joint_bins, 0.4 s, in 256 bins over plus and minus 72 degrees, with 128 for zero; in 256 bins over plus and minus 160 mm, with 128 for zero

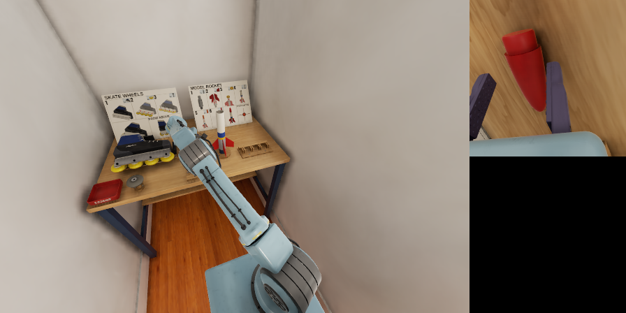R joints -25 65 -23 44 -33 85 -78, 758 125 51, 15 -46 -88, -93 24 -29, 55. Torso joints 382. Camera 19 158 617, 70 -24 -67, -32 -95 0

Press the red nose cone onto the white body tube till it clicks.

131 134 129 122 128 128 128 193 128
